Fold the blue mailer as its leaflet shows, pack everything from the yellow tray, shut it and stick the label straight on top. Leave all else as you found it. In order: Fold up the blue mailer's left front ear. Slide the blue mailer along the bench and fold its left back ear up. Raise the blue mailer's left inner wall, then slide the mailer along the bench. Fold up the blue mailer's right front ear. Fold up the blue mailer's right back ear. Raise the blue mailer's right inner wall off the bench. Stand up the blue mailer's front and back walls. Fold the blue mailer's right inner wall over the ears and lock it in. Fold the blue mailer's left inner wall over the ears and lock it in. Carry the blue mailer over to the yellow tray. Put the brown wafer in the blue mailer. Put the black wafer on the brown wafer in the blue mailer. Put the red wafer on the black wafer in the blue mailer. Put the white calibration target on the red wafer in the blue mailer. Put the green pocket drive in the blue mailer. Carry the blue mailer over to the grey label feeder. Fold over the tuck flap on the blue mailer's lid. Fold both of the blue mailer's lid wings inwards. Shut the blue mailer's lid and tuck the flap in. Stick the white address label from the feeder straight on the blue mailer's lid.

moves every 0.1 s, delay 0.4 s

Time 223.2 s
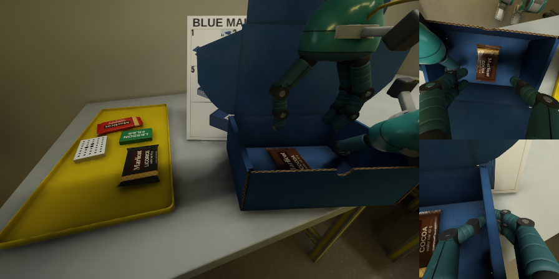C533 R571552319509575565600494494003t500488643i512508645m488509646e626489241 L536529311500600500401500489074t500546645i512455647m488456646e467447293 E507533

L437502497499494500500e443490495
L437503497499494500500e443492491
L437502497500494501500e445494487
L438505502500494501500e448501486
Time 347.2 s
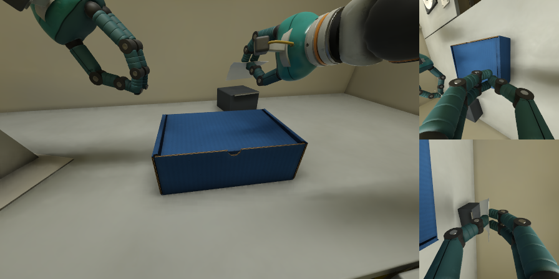C531 R521511349462524590491403522000t500493645i512505646m488505646e613473287 L469517320557582499418557501000t500506644i512498646m488497646e408429264 E489531

Re483473507
R500501500499501499500e482474507
R500500500e479474507
Re485480504
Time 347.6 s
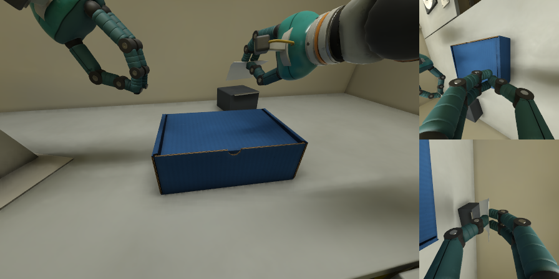C531 R521511349462523589491403522000t500493645i512505646m488505646e608461290 L469517320557582500418557501000t500506644i512498646m488497646e408429263 E489531

hold
hold
R501501500
hold
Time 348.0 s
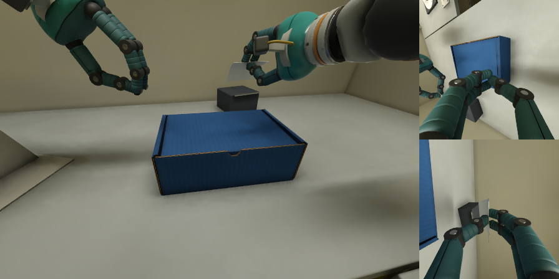C531 R521511349462524590491403522000t500493645i512505646m488505646e601450293 L469517320557582500418557501000t500506644i512498646m488497646e408429263 E489531

R499500500
R497500501 L498500500 B499500499
R495500503500499500500 L496500501500499500500 B498500496
R493500504500498500500 L494500502500498500500 B497500493
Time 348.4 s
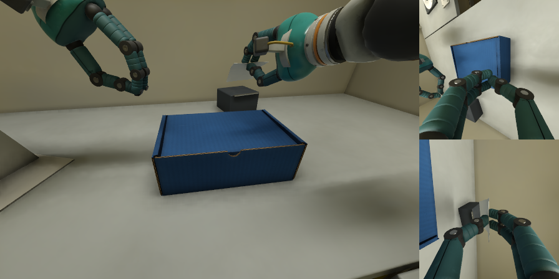C531 R522512349463524590491403522000t500493645i512505646m488505646e599448293 L469517320557582500418557501000t500506644i512498646m488497646e408429263 E489531

R490500505500498500500 L492500502500498500500 B496500491
R487500507500498500500e489499506 L489500502500498500500 B494500488
R484500508500497500500e487498507 L486500503500497500500 B493500486
R482500509500497500500e487500507 L485500503500496500500 B492500484
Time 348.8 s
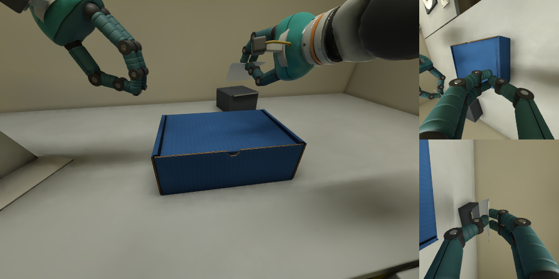C531 R520512349462524589490403522000t500493645i512505646m488505646e598448294 L468517320557582500418557501000t500506644i512498646m488497646e407429263 E489531

R480499510500496500500e486501506 L484499503500496500500 B491500482
R478499510500496500500e485501506 L482499503500496500500 B490500480
R476500510500496500500e483502507 L480501503500496500500 B489500479
R475501510500496500500e483503507 L480501503500496500500 B489500478
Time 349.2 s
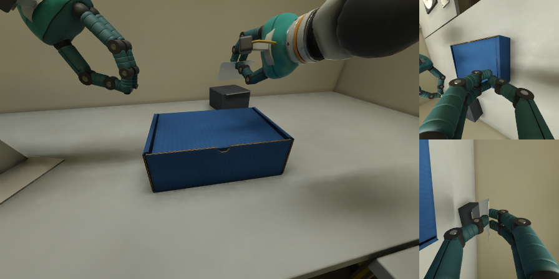C531 R515511352459524588490403522000t500493645i512505646m488505646e594448296 L463517321557582502418558497000t500506644i512498646m488497646e405429262 E489531

R474500511500495500500e482502507 L479500503500496500500 B489500477
R474500511500495500500e482502506 L479500503500496500500 B489500477
R474501510500495500500e482504506 L479501502500495500500 B489500478
R474499509500496500500e483503505 L480499502500495500500 B489500478
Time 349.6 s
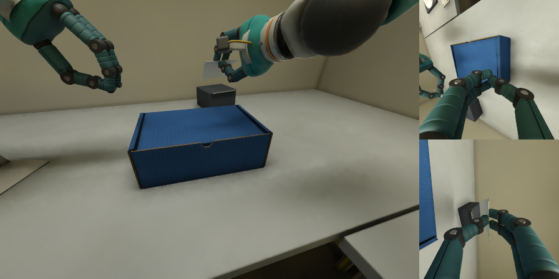C531 R505511357454524585488403521000t500493645i512505646m488505646e588448299 L456517323557582506419558492000t500506644i512498646m488497646e401430259 E489531

R475501507500496500500e483504505 L480500501500496500500 B489500479
R477500507500496500500e484503504 L482500501500496500500 B490500480
R478499507500496500500e485503504 L483500500500496500500 B491500481
R480500506500497500500e487503503 L485500500500497500500 B492500483
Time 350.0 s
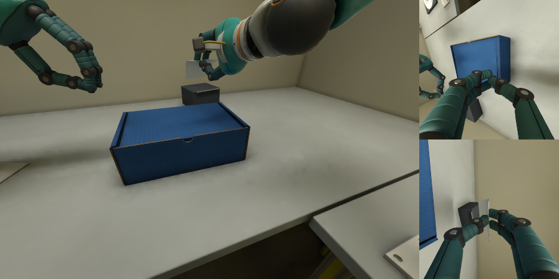C531 R493511362448524582487403520000t500493645i512505646m488505646e580450302 L446517324557582509419558487000t500506644i512498646m488497646e397431256 E489531

R483501505500497500500e488503502 L487500501500498500500 B493500486
R486499504500497500500 L489499501500498500500 B494500488
R489501502 L491501500500498500500 B495500490
R492501502500499500500 L494501500 B496500493
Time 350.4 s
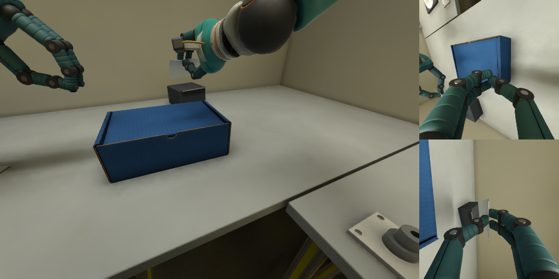C531 R483511365443524579486403519000t500493645i512505646m488505646e572451304 L438517324556582513420558482000t500506644i512498646m488497646e394431254 E489531

L496500500500499500500 B498500496
R499500501
hold
hold
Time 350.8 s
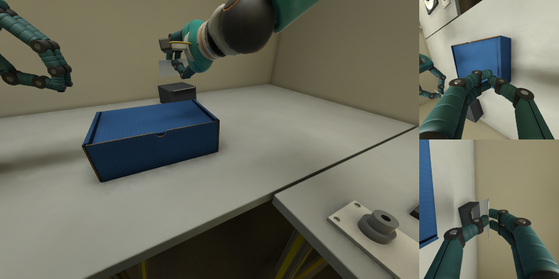C531 R476512366441524577485403519000t500493645i512505646m488505646e568452304 L433517324556582515421558479000t500506644i512498646m488497646e392432252 E489531

hold
R500501477
R500503455501499501500e504498499
R501506448e501501500
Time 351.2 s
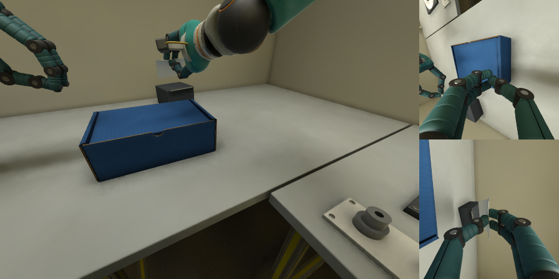C531 R475512367440524576485403519000t500493645i512505646m488505646e567453305 L432517324556582515421558479000t500506644i512498646m488497646e391432252 E489531

R501509449501499501500e498506501
R500513449501499501500e494512503
R500514453e491515503 L502500502
R500519471498500498500t500516492i500482491e491513503 L514502509e504506508
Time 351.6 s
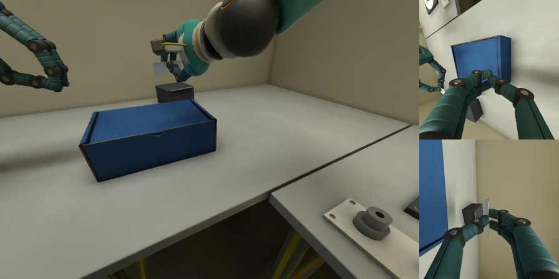C531 R475512357439523576485403518000t500493645i512505646m488505646e568452304 L432517324556582515421558479000t500506644i512498646m488497646e391432252 E489531

R500522490495500496500e493507501 L528502518e509511516
R500523500492500494500e495501500 L534505522e514512521
R500519501491500493500e495495500 L535504522500499500500e519509521
R500517499489500491500e494487499 L535507521
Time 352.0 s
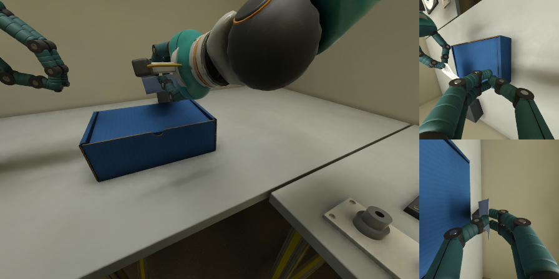C531 R475517335438522576486402517000t500493645i512505646m488505646e566456305 L433517325556582515421558479000t500506644i512498646m488497646e392432252 E489531

R501513498487500489500 L534509520
R501509498486500488500 L534512518
R501508498487500489500 L534516516500499501500
R500506499490500492500 L534518516
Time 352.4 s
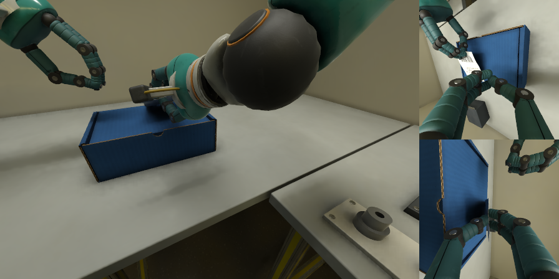C531 R475527333441534573478406527000t500493645i512504646m488504646e564457305 L446519333556582515421558478000t500506644i512498646m488497646e398436260 E489531

R500504500492500494500 L531518514
R500503500495500496500 L519512508
L505503503
hold
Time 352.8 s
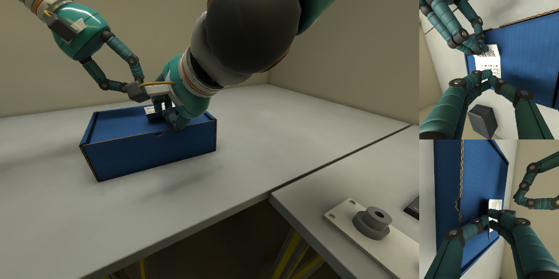C531 R476532332448557564464418544000t500493645i512504646m488505646e560449304 L461524341555582515421557478000t500506644i512498646m488497646e409441270 E489531

hold
hold
hold
R500501500 L500499501
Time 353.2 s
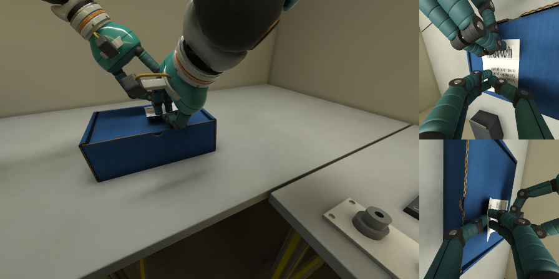C531 R476533331451564560460423550000t500492645i512504646m488505646e558445303 L470529345555582516421557477000t500506644i512498646m488497646e415445274 E489531

L499499501
hold
hold
hold
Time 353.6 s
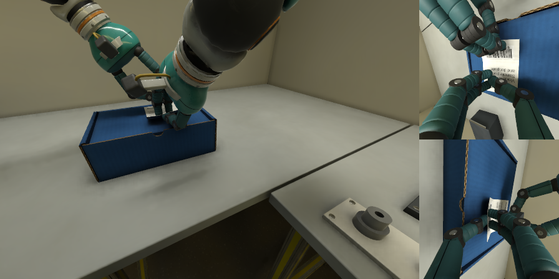C531 R476533331452564560459423550000t500492645i512504646m488505646e558445303 L470529345555582516421557477000t500506644i512498646m488497646e415445274 E489531

L500509500
L500517500
L500517500
L500511501
L500510501
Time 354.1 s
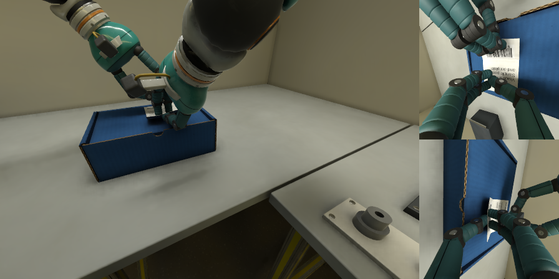C531 R476533331452564560459423550000t500492645i512504646m488504646e558445303 L470529345555582516421557477000t500506644i512498646m488497646e415445274 E489531

L500512500t500493496i500508496m500508496
Lt500486492i500514492m500515492
Rt500519490m500486493 Lt500485492i500517491m500518491
Lt500490495i500512494m500514494
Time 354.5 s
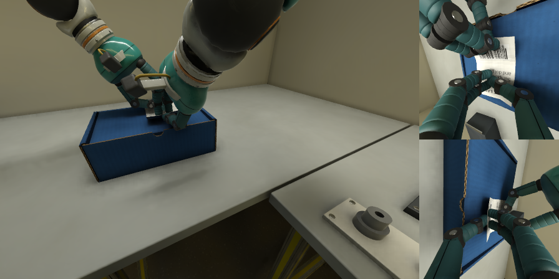C531 R476533331452564560460423550000t500492645i512504646m488504646e558445303 L470535345555582516421557478000t500505644i512497646m488497646e415449275 E489531

Lt500494497i500508496m500510496
Lt500498499i500505498m500507498
Lt500501501i500502499m500504499
Rt500515492i500487493m500491495 Li500503499
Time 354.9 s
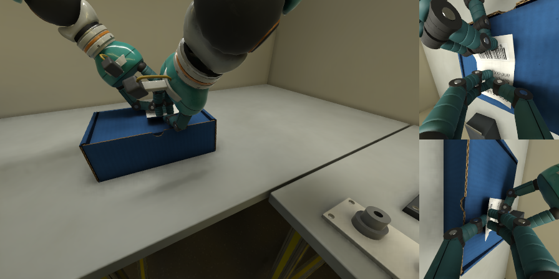C531 R476534332452564560460423550000t500491646i512505646m488502645e558445303 L470536346555582516421558478000t500502642i512499645m488498645e415451276 E489531

Rt500505498i500495498m500497499
Rt500499500i500501500m500501500
Rt500498500i500502500m500502500
Rt500497500i500503500m500503500
Rt500496500i500504500m500504500
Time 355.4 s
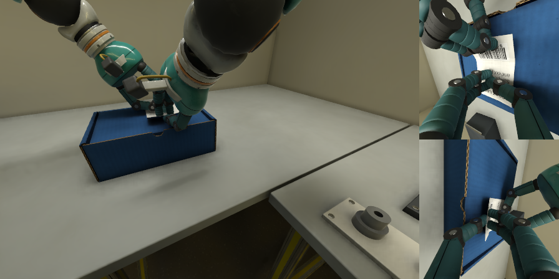C531 R476534332452564560460423550000t500491646i512505646m488502646e558445303 L470536346555582517421558478000t500502642i512497646m488497646e415450276 E489531

Rt500490499i500510500m500511500
Rt500489500m500511501
Rt500489500
Rt500490501
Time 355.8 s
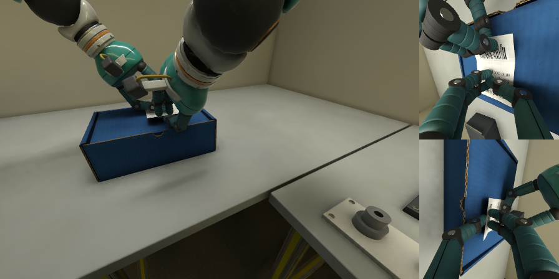C531 R476533332452564560460423550000t500489646i512507646m488505646e558445303 L470536346555582517421558478000t500502642i512497646m488497646e415450276 E489531

Rt500490501m500502500
Rt500490502
Rt500490503
Rt500490503
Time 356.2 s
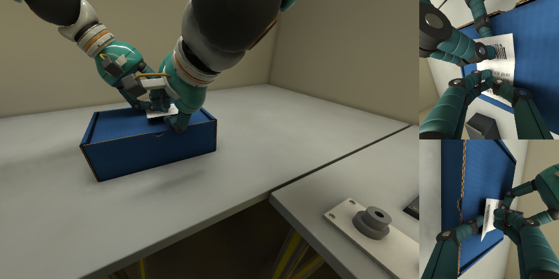C531 R475533332452564560460423549014t500484644i512516646m488515647e558445303 L470536346555582516421558478000t500502642i512497646m488497646e415450276 E489531

hold
Rt500489503
R502503497
Rt500489504
R503504496t500489504e498498499
Re498498499
R502504496t500488503
R502504496
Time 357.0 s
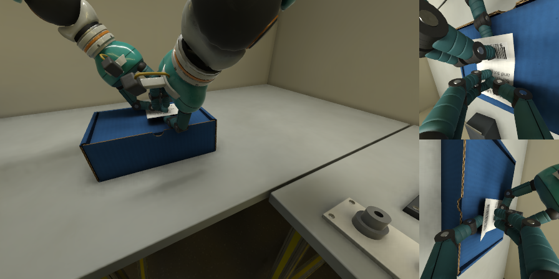C531 R475532332451563560460423549017t500482644i512517646m488516646e558445303 L470536346555582517421558478000t500502642i512497646m488497646e415451276 E489531

R502504496t500487503
R502504496
R502504496
R502504495
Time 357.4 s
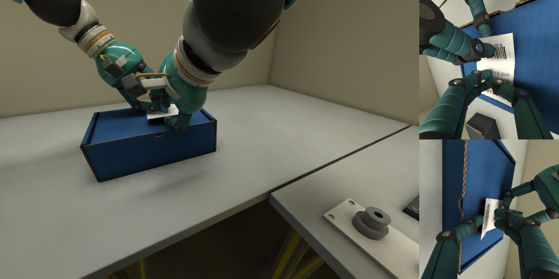C531 R476533331451563560460423549017t500482645i512517646m488516646e558444303 L470536346555582517421558478000t500502642i512497646m488497646e415451276 E489531

Rt500486502
R502504495
R503504495
hold
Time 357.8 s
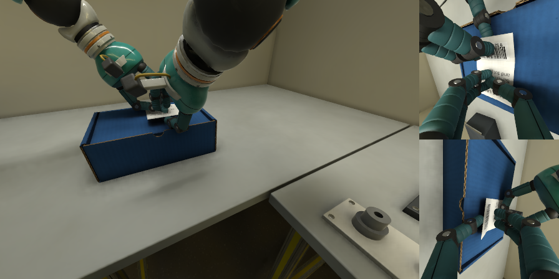C531 R476532331452563560460423549017t500482646i512517646m488516646e558444303 L470536346555582517421558478000t500502642i512497646m488497646e415451276 E489531

R502504498
R501504498
hold
hold
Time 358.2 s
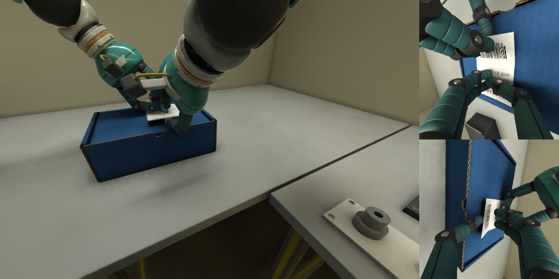C531 R476532330451563560460423549019t500481645i512517646m488516646e558444303 L470536346555582517421558478000t500502642i512497646m488497646e415451276 E489531

Rt500488503
hold
hold
R502504496t500489503 L500508500
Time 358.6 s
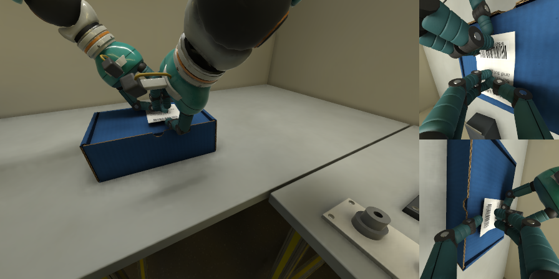C531 R476532330452564560460423549019t500480645i512517646m488516646e558444303 L470536346555582517421558478000t500502642i512497646m488497646e415451276 E489531

R504504493 L500509500
R506503490t500490503
R507502487
R507498486t500492502
R506494486 L500507500
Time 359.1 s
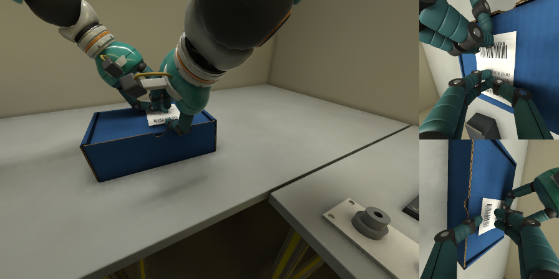C531 R477532329452564560460423549020t500479646i512517646m488516646e558444303 L470536346555582517421558478000t500502642i512497646m488497646e415451276 E489531

R505485489t500493501e503483495 L500498500
R506477496500499499500t500501500 L499489502
R516479509498493497500t500508498 L495488510m500504498
R529484521495487494500t500509498 L492495517t500498499
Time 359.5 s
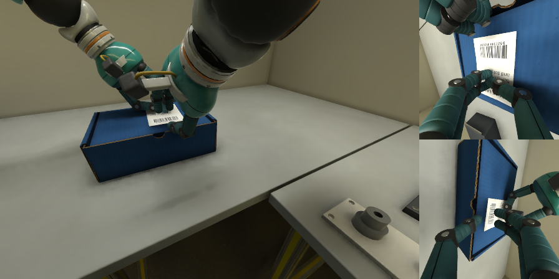C531 R479531323452564560459423549022t500477647i512517646m488516646e560443303 L470536346555582517421558478000t500502642i512497646m488496646e415451276 E489531

R535488526494483493500e536469478 L495513512t500497499i500504498m500504498
R533488526495484494500t500503499e521468477 L498521505t500496499i500505498m500505498
R522492518496489496500 L499516501t500495498i500505497m500506497
R512496509497493497500t500501500 L499510499t500498500i500506498m500506498
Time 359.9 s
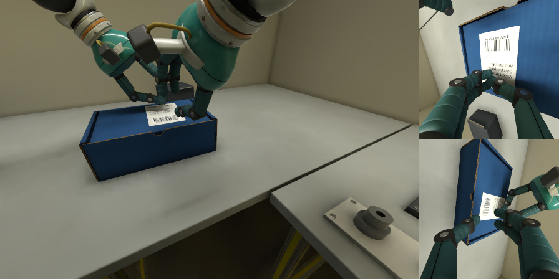C531 R485522324450567555453426548022t500478647i512517646m488516646e566434299 L468531349555582516421557478000t500504643i512498646m488498646e416449276 E489531

R508500507498496498500 Lt500502501i500504499m500505499
R507498508499496498500
R508499507498496498500 Li500504498
R507498507498496498500
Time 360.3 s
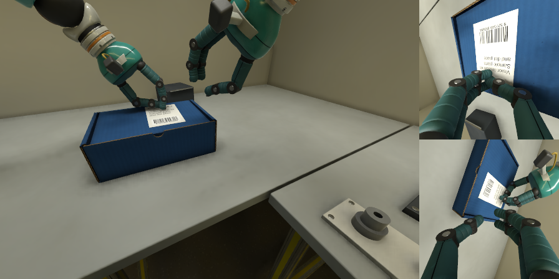C531 R497518332446574540439433541018t500482645i512517646m488516646e577422290 L467536351555582516421558478000t500501642i512497646m488496646e418455277 E489531

R506497508499497499500
R506496508499497499500
R510497509498495498500e499495497 L499507499
R514496512498493497500e512503499 L500501499
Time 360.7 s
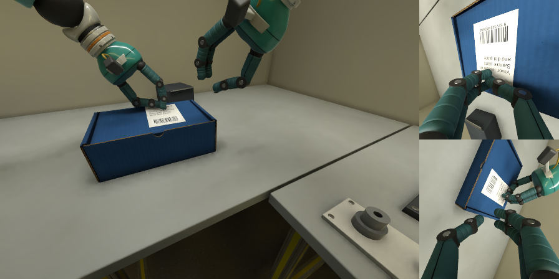C531 R500517335445576535434435539017t500482646i512517646m488516646e576418288 L467536351555582517421558478000t500502642i512497647m488497646e417455277 E489531

R518495515497492496500e518508501 L500494498m500505498
R521492517497491495500e518507500 L501487498
R516494511498493497500e511506501 L505484489t500499500m500503498
R506500503499497499500e503504502 L512489473t500497499m500503498
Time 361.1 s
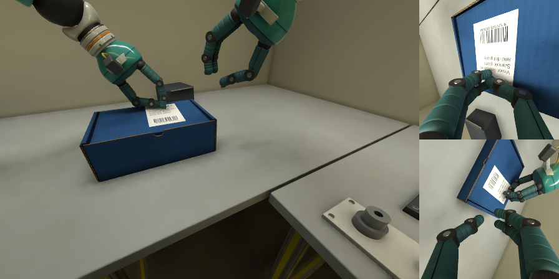C531 R504515338445578529430438535017t500482646i512517646m488516646e575415287 L467535351555582517421558478000t500502643i512497646m488497647e417454277 E489531

L515494464i500504498m500504498
L516504461t500496498i500505497m500505497
L513517470t500496498
L507525486t500494497i500506497m500506497
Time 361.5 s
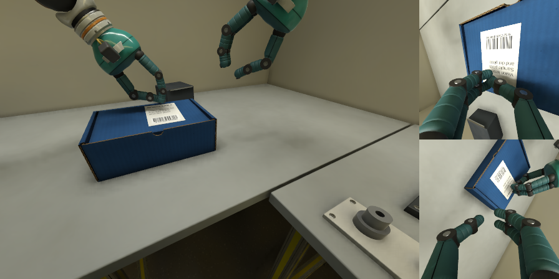C531 R511512343446582521424442530017t500482646i512517646m488516646e581418287 L469530347555582516421557478000t500504644i512498646m488498646e416449276 E489531

L502523496t500501501i500501500m500501500
L500511500t500502501
Lt500501501i500504499m500505499
hold
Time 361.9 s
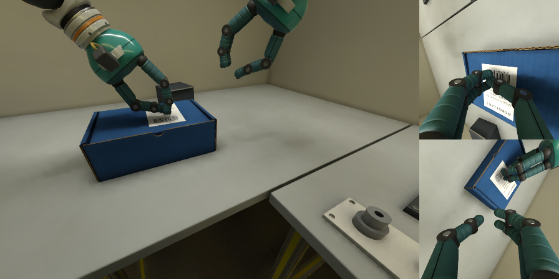C531 R511512343446582521424442529017t500482646i512517646m488516646e581419287 L475534333555582516421557477000t500503643i512498646m488498646e413441272 E489531

hold
hold
hold
hold
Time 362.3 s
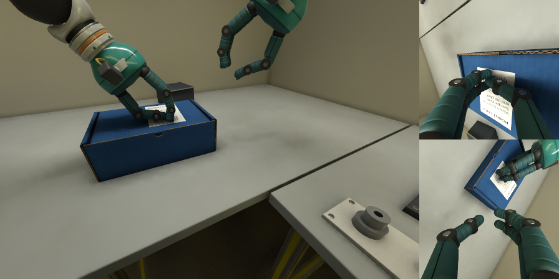C531 R511513343446582521424442529017t500482646i512517646m488516646e581419287 L475536333555582517421558478000t500502642i512497647m488497646e413444273 E489531

hold
R501500502
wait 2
Rt500499500i500501500m500501500 L500506500
Rt500491500i500509500m500509500 L500497500t500505502i500500499m500501499
Rt500482500i500517500m500518500 L499487499t500517503i500486501m500487501
R500500501 L494475498t500527503i500476501m500473501
Ri500510500 L488469495t500528501i500472500m500476500
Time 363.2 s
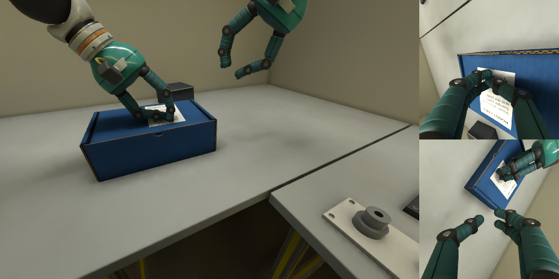C531 R511513343446582521424442529017t500482646i512517646m488516646e581419287 L475536333555582517421558478000t500502643i512497647m488497647e412443273 E489531

L478473490i500479499m500480499
L468479486
L464481484i500495500
L464481484
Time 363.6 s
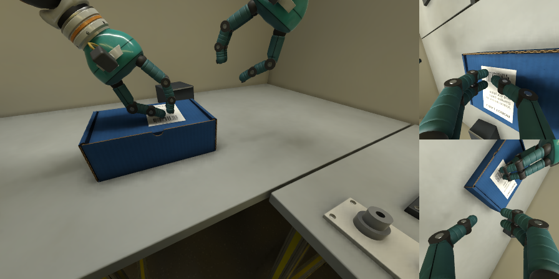C532 R511512343446582521424442529045t500468646i512530647m488530647e581418287 L474530333555582516421557478014t500517646i512486647m488486647e412439270 E489531

L465481484e472494473
L464480484e469499471
L463481484e472499470
L466483485e477501474
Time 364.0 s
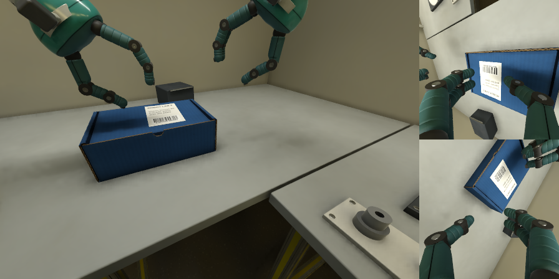C531 R511513343446582521424442529053t500464646i512534647m488534647e581419287 L462520327555582516421557477051t500535645i512466647m488467646e403431261 E489531

L481488492e486501483
L494498497
hold
hold
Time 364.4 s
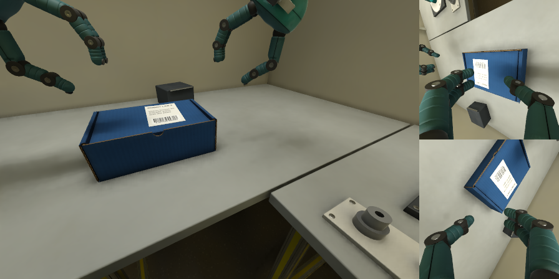C531 R511513343446582521424442529053t500464646i512534647m488534647e581419287 L446511320555582516421557477052t500535645i512466647m488466646e390429248 E489531

hold
hold
R500501499
R500501499
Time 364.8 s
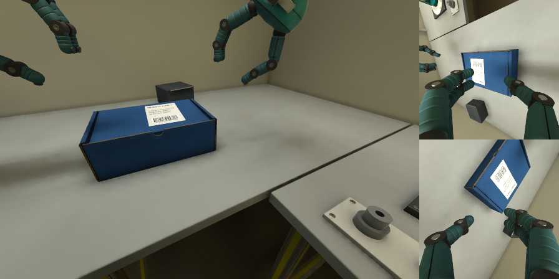C531 R511512343446582521424442529053t500464646i512534647m488534647e581418287 L441508318555582516421557477052t500535645i512466647m488466646e386429244 E489531

hold
L500501500
hold
hold
hold
